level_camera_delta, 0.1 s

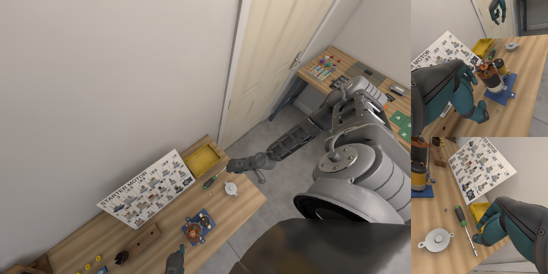R 147 852 198, 0 100 0, -99 0 14, 6, tips 15 31 125, 16 62 126, 6 44 74, -10 41 66. L -93 821 -180, 11 99 0, 1 0 -100, 26, tips 16 -18 108, 16 -75 109, 7 -43 74, -10 -40 66. Base. Camera 1026, 0 90 43, 100 0 0

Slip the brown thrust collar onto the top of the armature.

R511502512500500500499t500500500i500500500m500500500r500500499 L478525466500498502493t501496498i501506498m499500500r500500500 B500500500
